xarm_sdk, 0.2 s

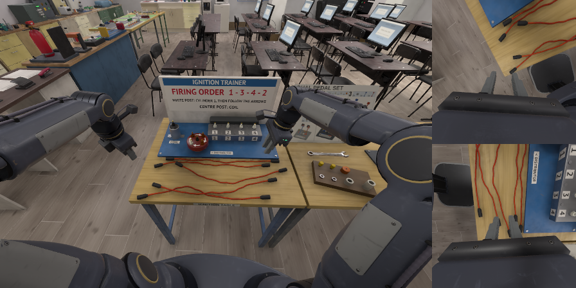R 512 -153 1004, 3 20 -98, 99 14 6, 21. L 413 346 1036, 19 7 -98, -48 -86 -16, 34. Base. Head 5 45. Camera 53 7 1469, 70 6 -71, 8 -100 0
right.set_servo_cartesian([511.8, -152.8, 1004.2, 176.5, -11.0, 98.6])
right.set_gripper_position(164)
left.set_servo_cartesian([413.4, 346.3, 1035.7, -170.7, -7.6, -30.3])
left.set_gripper_position(266)
base.move(0.0, 0.0, 0.0)
head.move(4.8, 44.9)

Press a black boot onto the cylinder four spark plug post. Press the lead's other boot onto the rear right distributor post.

right.set_servo_cartesian([532.3, -162.7, 976.4, 177.2, -2.8, 98.2])
left.set_servo_cartesian([446.1, 342.0, 1002.8, -170.5, 0.1, -36.8])
base.move(-0.1, -0.2, 0.0)
